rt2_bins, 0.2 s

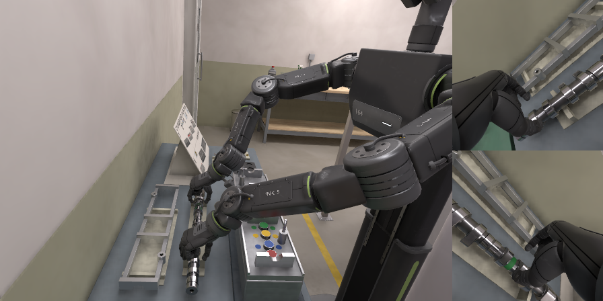R 596 -132 931, -2 -13 -99, 99 -13 0, 23, tips 12 15 104, 13 64 105, 5 37 62, -8 34 55, -18 33 50. L 627 119 932, 0 0 -100, -99 13 0, 23, tips 12 -15 104, 12 -64 105, 5 -36 62, -8 -34 56, -18 -33 50. Base. Camera 679 625 1454, -19 -90 -40, -98 18 8

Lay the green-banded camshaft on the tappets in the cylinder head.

0 128 128 114 128 128 128 182 128 128 128 128 128 128 128 128 128 128 128 128 128 128 128 129 128 114 128 128 127 181 128 128 128 128 128 128 128 128 128 128 128 128 128 128 128 128 128 128
